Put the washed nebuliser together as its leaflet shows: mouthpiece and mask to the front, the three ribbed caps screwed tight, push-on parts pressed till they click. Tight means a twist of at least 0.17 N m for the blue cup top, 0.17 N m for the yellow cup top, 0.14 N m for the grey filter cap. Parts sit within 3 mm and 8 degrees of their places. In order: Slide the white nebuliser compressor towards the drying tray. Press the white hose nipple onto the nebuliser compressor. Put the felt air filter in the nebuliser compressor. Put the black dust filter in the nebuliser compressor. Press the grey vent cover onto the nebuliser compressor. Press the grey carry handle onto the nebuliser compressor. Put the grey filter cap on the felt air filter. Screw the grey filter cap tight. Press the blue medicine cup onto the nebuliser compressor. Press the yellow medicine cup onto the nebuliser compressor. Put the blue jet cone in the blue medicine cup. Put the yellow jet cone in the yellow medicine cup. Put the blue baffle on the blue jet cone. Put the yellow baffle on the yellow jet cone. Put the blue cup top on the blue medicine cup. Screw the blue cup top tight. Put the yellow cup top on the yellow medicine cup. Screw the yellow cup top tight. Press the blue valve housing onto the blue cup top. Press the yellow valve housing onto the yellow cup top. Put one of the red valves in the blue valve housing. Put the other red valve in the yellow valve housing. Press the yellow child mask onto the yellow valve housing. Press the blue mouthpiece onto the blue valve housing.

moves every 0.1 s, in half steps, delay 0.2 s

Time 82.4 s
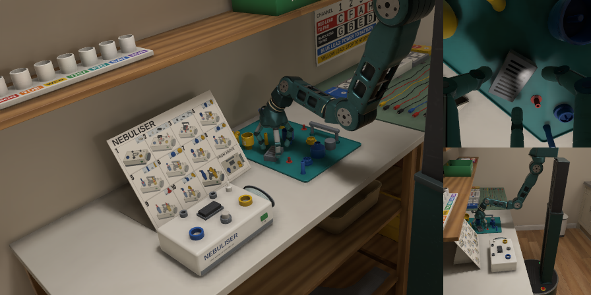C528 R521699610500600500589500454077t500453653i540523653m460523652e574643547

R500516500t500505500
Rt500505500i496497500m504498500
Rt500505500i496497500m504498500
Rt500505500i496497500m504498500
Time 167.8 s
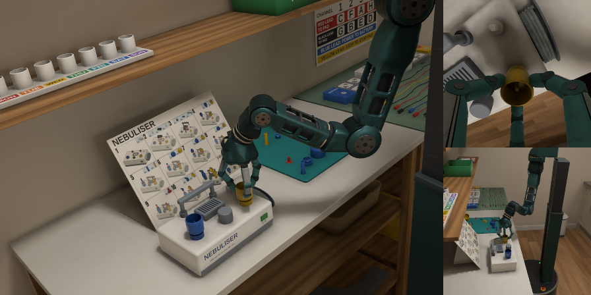C528 R491676519498600500595501469037t500473651i523513651m477513651e568646518

R500534500
R500538500
hold
hold
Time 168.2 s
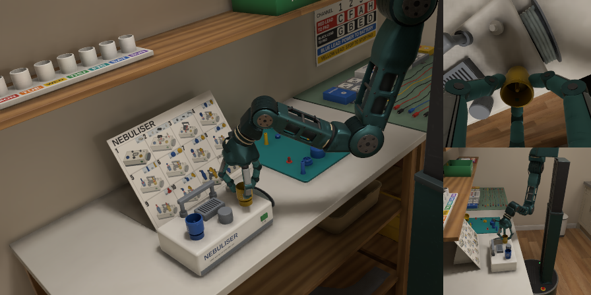C528 R491677519497600500595503469036t500474651i523513650m477513651e569646518

R500518500
R500504500t500521491i475485487m526485486
R498502501t500508498i491495497m510494497
R500502500t500499500i499500500m501500500
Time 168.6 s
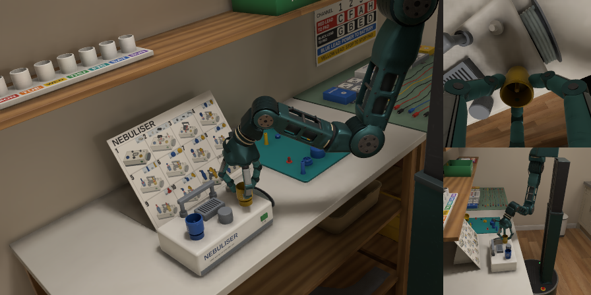C528 R491677519497600500595502469036t500473651i523513650m477513650e569647518

Ri500500499m499500500
Rt500499499i501500499
Rt500499499i501501499m499501499
Rt500498500
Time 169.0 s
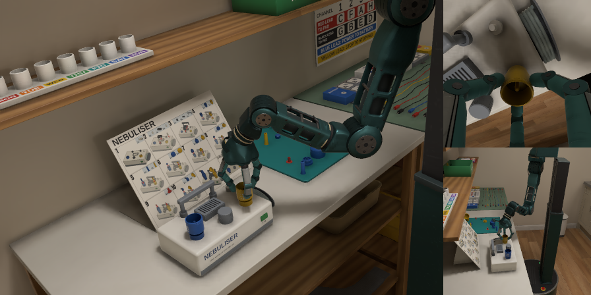C528 R491677519498600500595501469041t500471651i525514651m475514651e569646518

Ri501501500m499501499
Rm499501500
R500496500
R500482500t500498500i501501501m498501501
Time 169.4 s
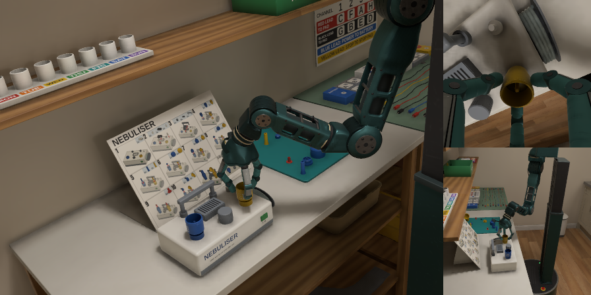C528 R491677519499600500595501469044t500469651i526515650m474515650e569646518

R499466503t500497501i503502502m497502502
R504448507500504500500
R513440518500508500500t500500501i501500501m500500501
R531462544500520500500t500507501i495497501m506496501
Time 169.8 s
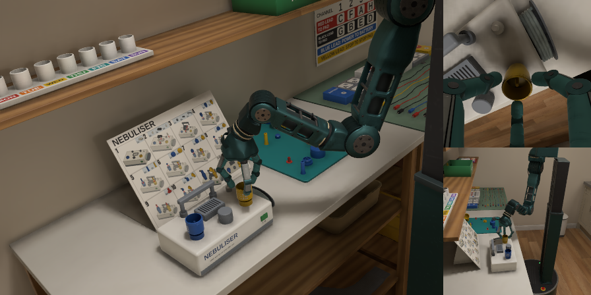C528 R491671519499600500595501468050t500467652i528516652m471517652e566646518

R550494570499532498500t500511500i491495500m510494500
R564514585499538498500t500511500i490495500m510494500
R568522589499538498500t500504499i495497499m506497498
R569526587501538497500t500513495i484491493m517490492
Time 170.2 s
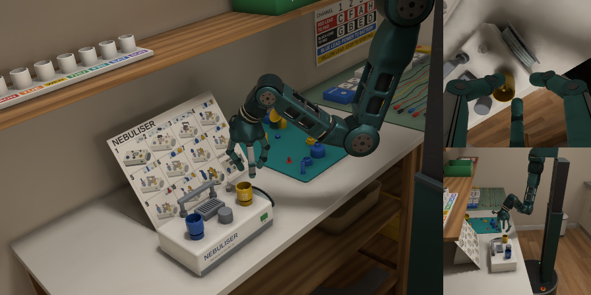C528 R499666530499600499588501453035t500475652i523513652m478513653e568646519

R566526586501538497500t500502500i498499500m501499500
R566528586502538499500t500508497i490494496m510494496
R568530585502538499500t500495503i505503504m493504504
R570532584502538499500
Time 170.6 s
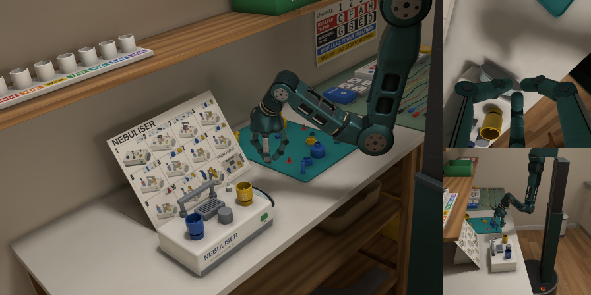C528 R515672551499600499569500428015t500483651i513508650m487507650e582649522

R569532582503538501500
R566532577503538501500
R561534570502536499500
R554536561501532497500
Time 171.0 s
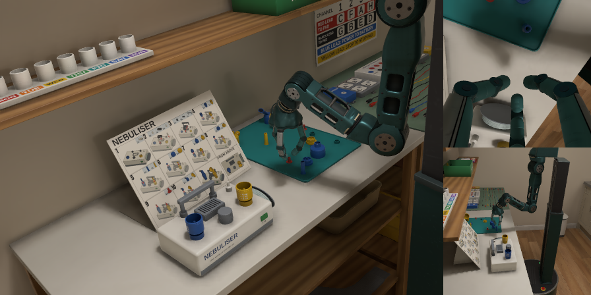C528 R528678566499600499550500413023t500480653i517510653m483510652e588650522

R542540547501526497500
R526538531502516499500
R514534515502508499500
R505520504
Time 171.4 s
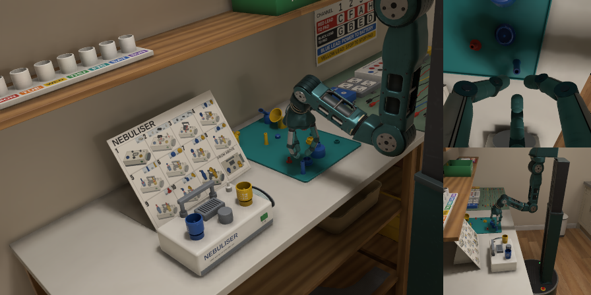C528 R538686578500600499530499404024t500479653i517510653m482510653e591650520

R500508500
hold
hold
R498508497
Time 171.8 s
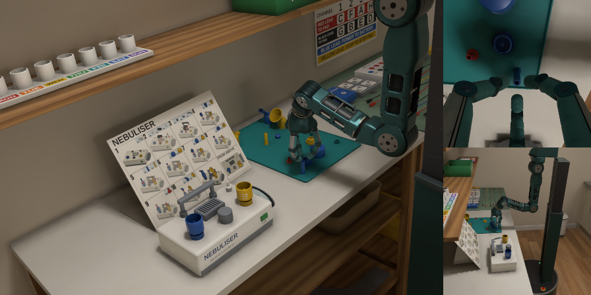C528 R539690579500600500528500404024t500479653i517510653m482510653e592650520

R497518495
R498524497
R499522498t500503500i497498500m503499500
R500518500t500506500i495497500m504497500
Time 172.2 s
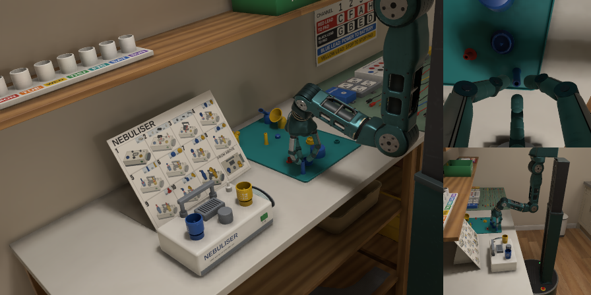C528 R539693578500600500528500404024t500479653i517510653m482510653e592650519

R498512501m505497500
R500506500t500506500i495497500m505497500
R500502500t500505500i495497500m505497500
Rt500506500i495497500m505497500
